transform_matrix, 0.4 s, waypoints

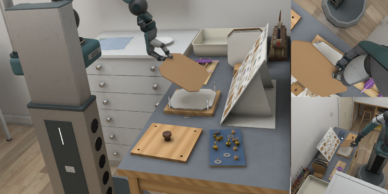R 98 -422 210, -4 -83 -55, 13 54 -83, 0, tips 15 42 122, 20 55 124, 2 54 124. Base. Camera -1201 -844 711, 83 35 -44, 33 -94 -12
matrix: -0.991 0.129 -0.035 0.098 0.100 0.544 -0.833 -0.422 -0.088 -0.829 -0.552 0.210; gripper: 0.000; thumb: 0.015 0.042 0.122; index: 0.020 0.055 0.124; middle: 0.002 0.054 0.124
base: 0.000 0.000 0.000

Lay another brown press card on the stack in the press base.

matrix: -0.993 0.120 -0.015 0.105 0.074 0.501 -0.862 -0.423 -0.096 -0.857 -0.506 0.191; thumb: 0.018 0.073 0.105; index: 0.020 0.033 0.113; middle: 0.005 0.042 0.117
